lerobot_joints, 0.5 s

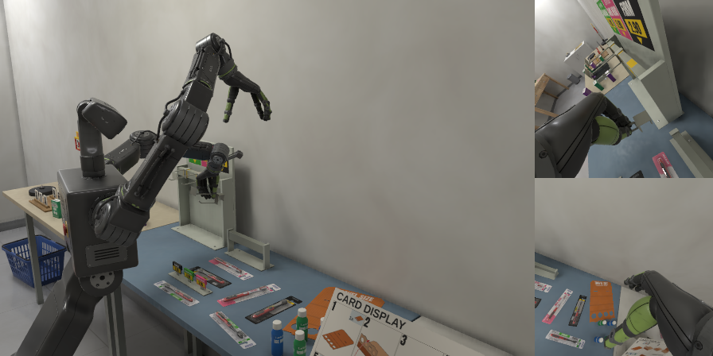R joints 150 24 -99 70 110 -98 46, 440 -118 651, 0 0 -100, 100 0 0, 96, tips 15 -12 123, 21 106 124, 4 106 125, -13 107 122, -28 104 102. L joints 110 47 -115 83 75 -106 133, 523 408 265, 5 2 -100, 20 -98 -1, 0, tips 15 -41 125, 21 -51 126, 4 -51 125, -13 -47 122, -28 -50 110. Torso joints 446. Base. Camera -166 -1473 863, 43 86 -26, 89 -45 -1
{"right_j1.pos": 150.3, "right_j2.pos": 23.9, "right_j3.pos": -98.9, "right_j4.pos": 70.5, "right_j5.pos": 109.9, "right_j6.pos": -98.0, "right_j7.pos": 46.3, "right_grip.pos": 100, "right_thumb_x.pos": 14.9, "right_thumb_y.pos": -12.0, "right_thumb_z.pos": 123.1, "right_index_x.pos": 21.1, "right_index_y.pos": 105.6, "right_index_z.pos": 124.2, "right_middle_x.pos": 3.9, "right_middle_y.pos": 106.3, "right_middle_z.pos": 125.3, "right_ring_x.pos": -12.6, "right_ring_y.pos": 106.7, "right_ring_z.pos": 121.6, "right_little_x.pos": -28.2, "right_little_y.pos": 104.3, "right_little_z.pos": 102.2, "left_j1.pos": 109.9, "left_j2.pos": 46.6, "left_j3.pos": -114.7, "left_j4.pos": 83.2, "left_j5.pos": 75.2, "left_j6.pos": -106.0, "left_j7.pos": 132.8, "left_grip.pos": 0, "left_thumb_x.pos": 14.8, "left_thumb_y.pos": -40.7, "left_thumb_z.pos": 125.0, "left_index_x.pos": 21.3, "left_index_y.pos": -51.3, "left_index_z.pos": 125.9, "left_middle_x.pos": 4.2, "left_middle_y.pos": -51.5, "left_middle_z.pos": 124.8, "left_ring_x.pos": -12.7, "left_ring_y.pos": -46.5, "left_ring_z.pos": 122.0, "left_little_x.pos": -28.1, "left_little_y.pos": -49.7, "left_little_z.pos": 109.6, "t1.pos": 446.0, "forward.pos": 0.0, "left.pos": 0.0, "turn_left.pos": 0.0}

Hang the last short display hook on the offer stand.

{"right_j1.pos": 150.2, "right_j2.pos": 24.1, "right_j3.pos": -98.9, "right_j4.pos": 70.7, "right_j5.pos": 109.8, "right_j6.pos": -97.8, "right_j7.pos": 46.4, "right_grip.pos": 100, "right_thumb_x.pos": 14.9, "right_thumb_y.pos": -12.0, "right_thumb_z.pos": 123.1, "right_index_x.pos": 21.1, "right_index_y.pos": 105.6, "right_index_z.pos": 124.3, "right_middle_x.pos": 3.9, "right_middle_y.pos": 106.3, "right_middle_z.pos": 125.3, "right_ring_x.pos": -12.6, "right_ring_y.pos": 106.7, "right_ring_z.pos": 121.6, "right_little_x.pos": -28.2, "right_little_y.pos": 104.3, "right_little_z.pos": 102.2, "left_j1.pos": 119.2, "left_j2.pos": 58.5, "left_j3.pos": -116.4, "left_j4.pos": 83.2, "left_j5.pos": 68.8, "left_j6.pos": -104.3, "left_j7.pos": 123.4, "left_grip.pos": 0, "left_thumb_x.pos": 15.8, "left_thumb_y.pos": -48.7, "left_thumb_z.pos": 122.7, "left_index_x.pos": 21.0, "left_index_y.pos": -48.1, "left_index_z.pos": 124.8, "left_middle_x.pos": 4.2, "left_middle_y.pos": -51.3, "left_middle_z.pos": 124.9, "left_ring_x.pos": -12.7, "left_ring_y.pos": -46.5, "left_ring_z.pos": 122.0, "left_little_x.pos": -27.8, "left_little_y.pos": -49.2, "left_little_z.pos": 109.5, "t1.pos": 447.1, "forward.pos": 0.0, "left.pos": -0.2, "turn_left.pos": 0.0}
